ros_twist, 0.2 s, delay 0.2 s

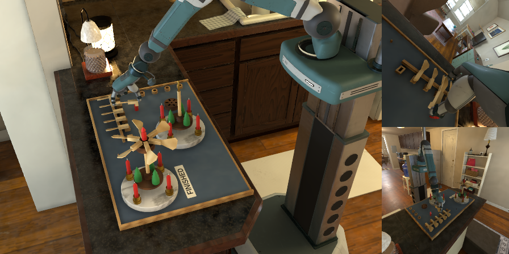R 640 -317 1018, -10 -14 -99, 96 -28 -5, 54, tips 14 0 124, 15 95 126, 7 44 63. Base. Camera 955 994 2008, -31 -70 -65, -91 41 -1

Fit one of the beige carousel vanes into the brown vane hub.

twist: {linear: {x: -0.197, y: -0.030, z: -0.042}, angular: {x: 0.00, y: 0.03, z: -0.23}}
gripper: {position: 0.040}
thumb: {thumb_x: 0.000, thumb_y: 0.000, thumb_z: 0.000}
index: {index_x: 0.000, index_y: 0.000, index_z: 0.000}
middle: {middle_x: 0.000, middle_y: 0.000, middle_z: 0.000}
cmd_vel: {linear: {x: 0.000, y: 0.000}, angular: {z: 0.00}}
